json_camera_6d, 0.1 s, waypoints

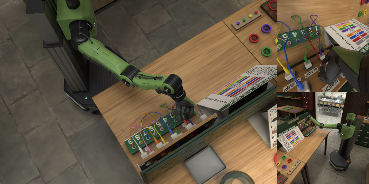R 218 139 1511, 5 99 16, 67 -15 72, 0, tips 20 36 106, 19 54 108, 7 44 63, -10 43 56. Base. Camera 2512, -6 -36 -93
{"arm": {"position": [0.218, 0.139, 1.511], "rotation": [-0.738, -0.067, 0.672, 0.673, -0.151, 0.724], "gripper": 0.000, "thumb": [0.020, 0.036, 0.106], "index": [0.019, 0.054, 0.108], "middle": [0.007, 0.044, 0.063], "ring": [-0.010, 0.043, 0.056]}, "base": [0.000, 0.000, 0.000]}

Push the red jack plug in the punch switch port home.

{"arm": {"position": [0.220, 0.149, 1.509], "rotation": [-0.734, -0.067, 0.676, 0.677, -0.151, 0.720], "gripper": 0.000, "thumb": [0.021, 0.056, 0.094], "index": [0.023, 0.035, 0.094], "middle": [0.007, 0.044, 0.063], "ring": [-0.010, 0.043, 0.056]}, "base": [0.000, 0.000, 0.001]}
